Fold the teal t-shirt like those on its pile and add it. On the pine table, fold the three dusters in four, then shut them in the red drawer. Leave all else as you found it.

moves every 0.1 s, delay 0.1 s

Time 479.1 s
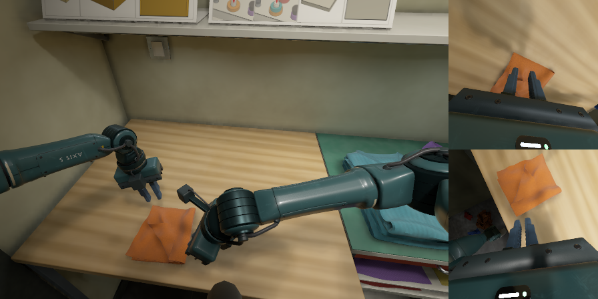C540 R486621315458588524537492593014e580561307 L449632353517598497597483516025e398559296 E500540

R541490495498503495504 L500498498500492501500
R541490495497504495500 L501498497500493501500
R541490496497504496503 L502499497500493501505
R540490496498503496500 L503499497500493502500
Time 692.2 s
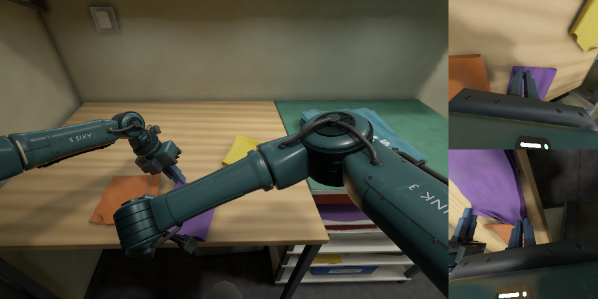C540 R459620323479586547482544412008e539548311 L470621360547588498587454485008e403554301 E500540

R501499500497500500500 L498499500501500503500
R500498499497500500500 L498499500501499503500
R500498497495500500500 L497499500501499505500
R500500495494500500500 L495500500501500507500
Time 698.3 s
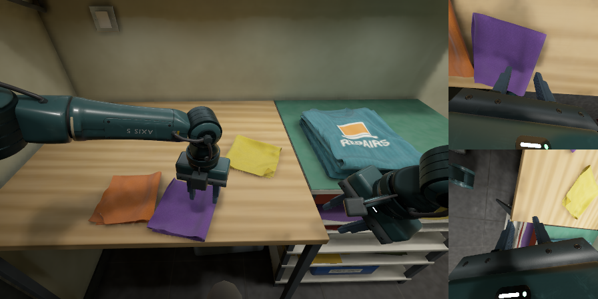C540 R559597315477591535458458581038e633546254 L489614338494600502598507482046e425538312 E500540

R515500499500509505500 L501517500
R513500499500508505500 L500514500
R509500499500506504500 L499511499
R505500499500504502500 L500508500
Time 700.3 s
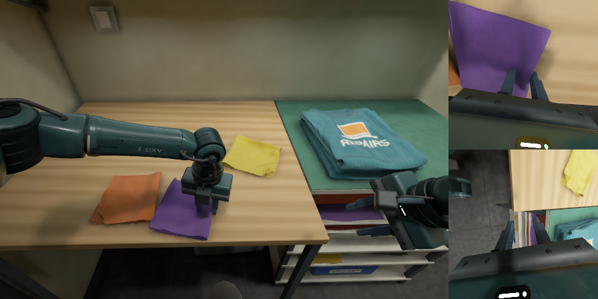C540 R568597314475588540479455587038e635542241 L489623337493600501598507481026e427544312 E500540

L498502500500500500495
L497502500
hold
hold
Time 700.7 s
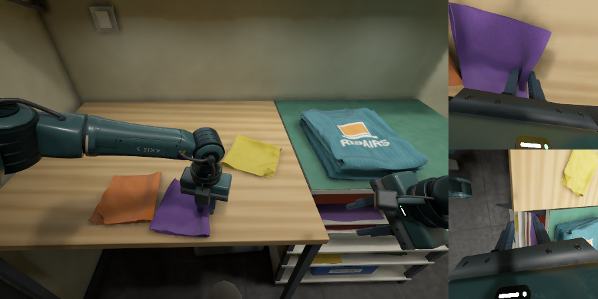C540 R568597314475588540479455587038e635542241 L488623337493600502598507481021e426544312 E500540

L499502500499500500494
hold
L499502500
hold
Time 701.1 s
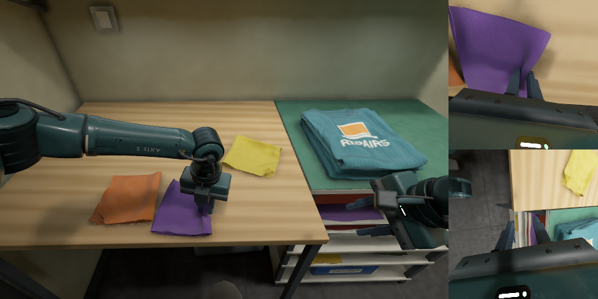C540 R568597314475588540479455587038e635542241 L488623337493600501598507481015e426544312 E500540

L499502500500500500495
hold
L499502499
hold
L499502500500500500495
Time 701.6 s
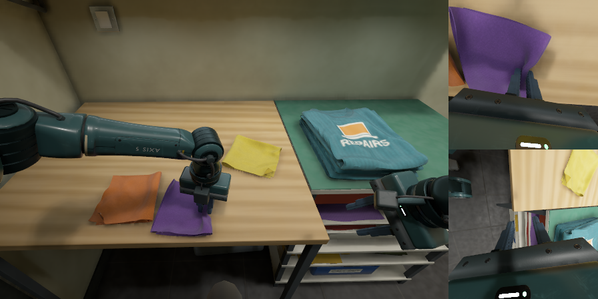C540 R568597314475588540479455587038e635542241 L488623337493600501598507481013e426543312 E500540

hold
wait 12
L499500500e500497500
L498497500e499495500
L497492500499500498490e495494499
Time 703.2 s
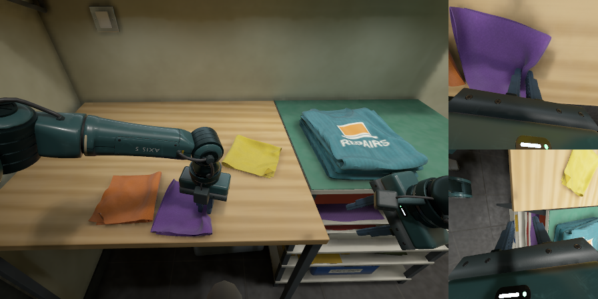C540 R568598314475588540479455587038e635542241 L488623337493600501598507481012e426543312 E500540

L496487500499500497500e490492498
L496483501500500497500e489492497
L496484500500500498500
L497483500499500498500
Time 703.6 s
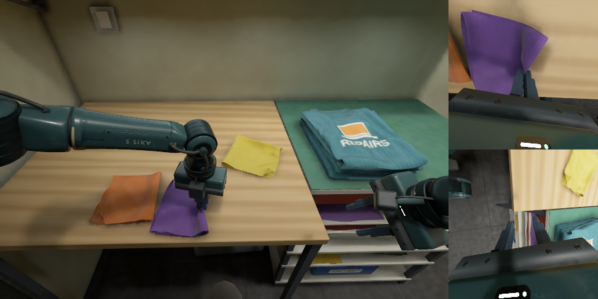C540 R568598314475588540479455587038e635542241 L486618337497600501598503481004e422540311 E500540

L497482500499500498500
L497481501500501498500
L498480500500503499500
L498478500499503500500
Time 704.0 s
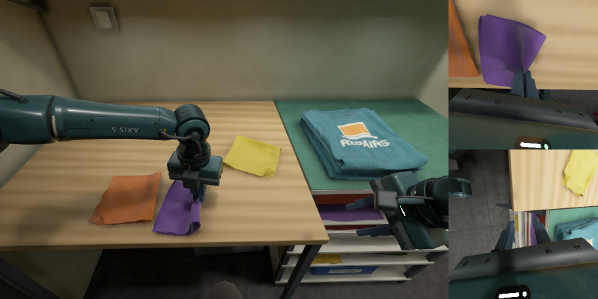C540 R568598314475588540479455587038e635542241 L485610338500600500598500481004e418537310 E500540

L498477500500503500500
L498478500500503500500
L498479500500504500500
L499482501500506500500
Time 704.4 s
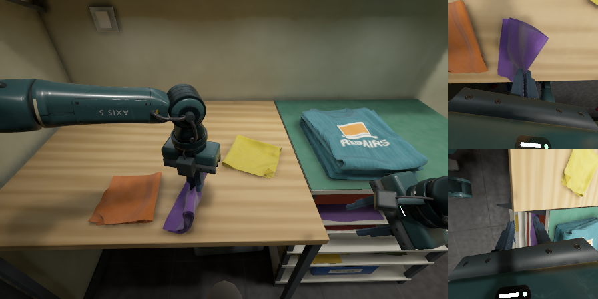C540 R568598314475588540479455587038e635542241 L484600337500600500597500476004e416532309 E500540

L499485500500508500500
L500486500501512499500
L501487500501515498500
L501487500501516498500
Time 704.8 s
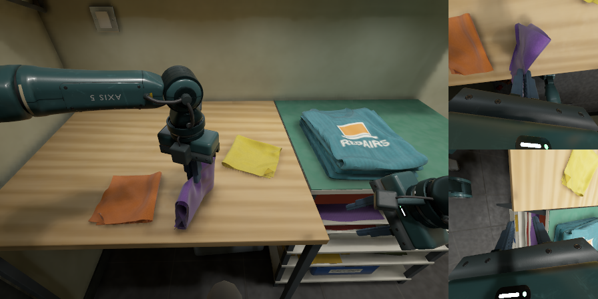C540 R568598314475588540479455587038e635542241 L483593338501600500593499463004e415529308 E500540

L501487499501517498500
L500488499501517498500
L500488499501517498500
L501489498501517498500
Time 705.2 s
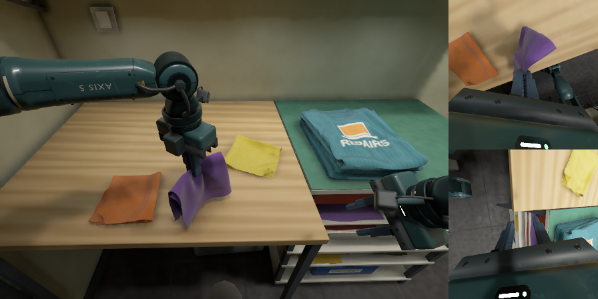C540 R568598314475588540479455587038e635542241 L484587337504600501581497441004e413528307 E500540

L502490497502517499500
L502490498502516498500
L502490498501516498500
L501492497501517498500e498496498
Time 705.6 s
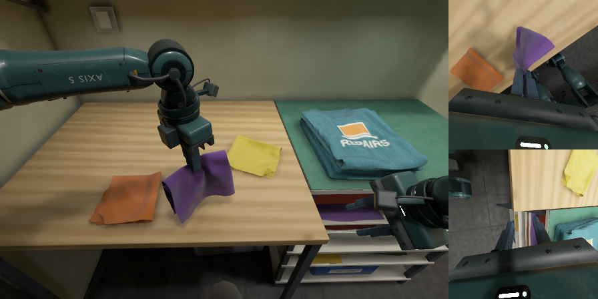C540 R568598314475588540479455587038e635542241 L484583336508600502563497422004e412527306 E500540

L502493497501517498500
L503493497501516498500
L503494497501517498500
L503496496501517498500
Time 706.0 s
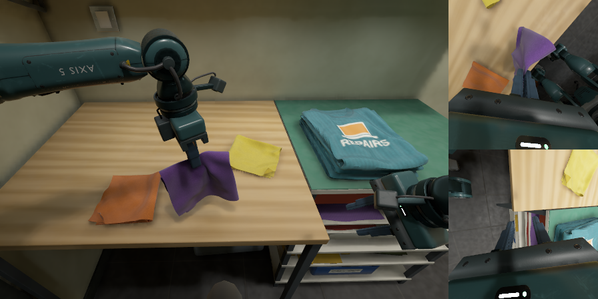C540 R568597314475588540479455587038e635542241 L485579335511599501541496409004e411526305 E500540

L503497496501516498500
L502499497501511499500
L501500498501507500500
hold
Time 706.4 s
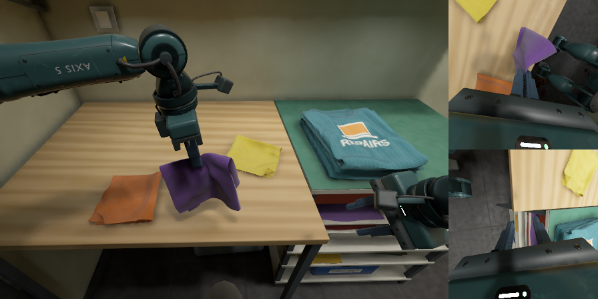C540 R568597314475588540479455587038e635542241 L487578334514599500519497402004e410527305 E500540

hold
hold
hold
hold
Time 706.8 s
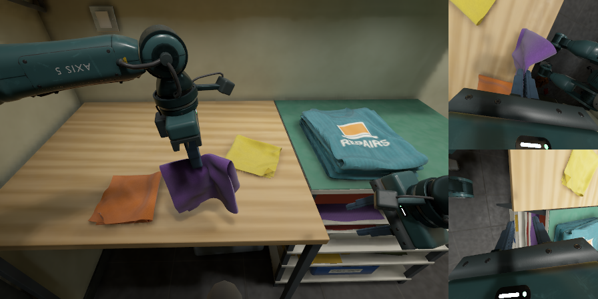C540 R568597314475588540479455587038e635542241 L487578333513599500516498401004e410527305 E500540

hold
hold
hold
hold
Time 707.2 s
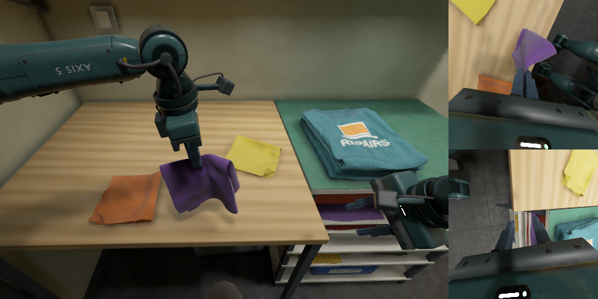C540 R568597314475588540479455587038e635542241 L487578333513599500516498401004e410527305 E500540

hold
B500498500
B500494500
B500489500
B499485500
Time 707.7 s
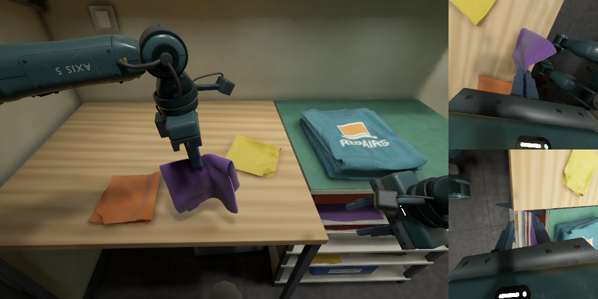C540 R568597314475588540479455587038e636542241 L487578333514599500516498401004e410527305 E500540

B499482500
B499478500
B499475500
B499472500
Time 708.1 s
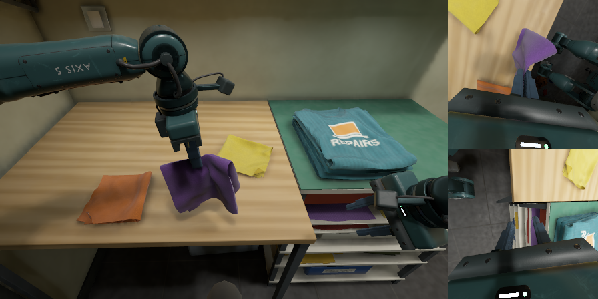C540 R568597314475588540479455587038e636542241 L487578333514599500516498401004e410527305 E500540

B499469500
B499467500
B499465500
B499464500
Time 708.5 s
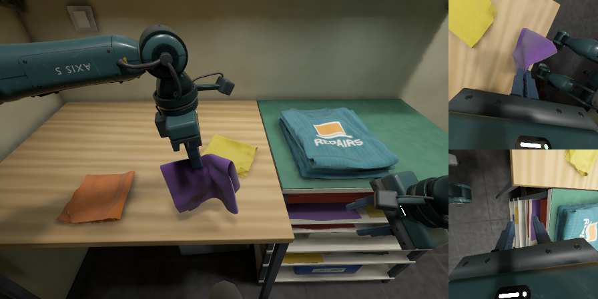C540 R568597314475588540479455587038e636542241 L487578333513599500516498401004e410527305 E500540

B498464501
B498463501
B499463500
B499465500
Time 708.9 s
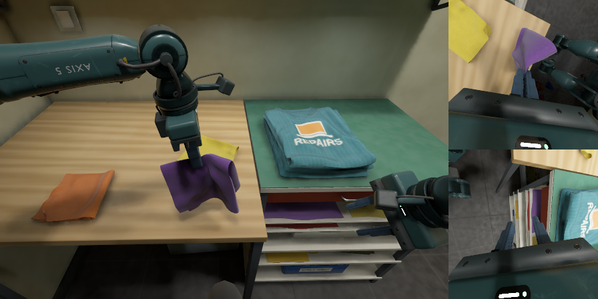C540 R568597314475588540479455587038e636542241 L487578333513599500516498401004e410527305 E500540

B498466500
B498467500
B499469500
B499472500
